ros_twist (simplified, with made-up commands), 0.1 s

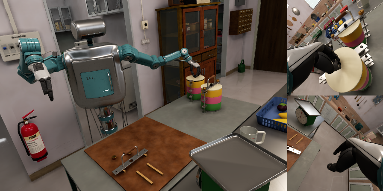R 638 -141 464, 0 0 -100, 94 34 0, 24, tips 15 20 124, 15 74 126, 6 44 74. L -47 803 206, 3 1 -100, -72 -70 -3, 8, tips 15 -34 124, 23 -56 125, 6 -58 125. Base. Camera 1409 136 714, -92 13 -38, 18 98 -11

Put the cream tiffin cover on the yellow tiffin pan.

right_twist: {linear: {x: 0.000, y: 0.000, z: 0.000}, angular: {x: 0.00, y: 0.00, z: 0.00}}
right_gripper: {position: 0.024}
right_thumb: {thumb_x: 0.000, thumb_y: 0.000, thumb_z: 0.000}
right_index: {index_x: 0.000, index_y: 0.000, index_z: 0.000}
right_middle: {middle_x: 0.000, middle_y: 0.000, middle_z: 0.000}
left_twist: {linear: {x: 0.001, y: 0.001, z: -0.018}, angular: {x: 0.00, y: 0.00, z: 0.00}}
left_gripper: {position: 0.000}
left_thumb: {thumb_x: 0.000, thumb_y: 0.000, thumb_z: 0.000}
left_index: {index_x: 0.000, index_y: 0.000, index_z: 0.000}
left_middle: {middle_x: 0.000, middle_y: 0.000, middle_z: 0.000}
cmd_vel: {linear: {x: 0.000, y: 0.000}, angular: {z: 0.00}}
